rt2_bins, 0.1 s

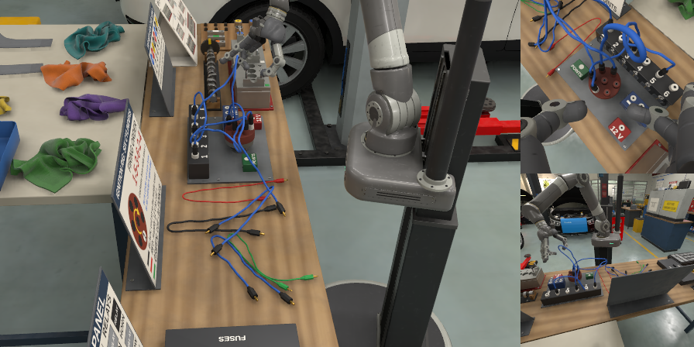R 481 -254 247, 26 50 -82, 87 -50 -4, 49, tips 0 -37 159, 30 108 170, 0 35 162, -30 101 173. Base. Camera 198 1501 1171, 11 -79 -60, -99 -17 3

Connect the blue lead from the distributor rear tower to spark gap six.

0 124 129 132 119 131 117 172 128 128 128 128 128 128 128 128 128 128 127 128 128 128 128
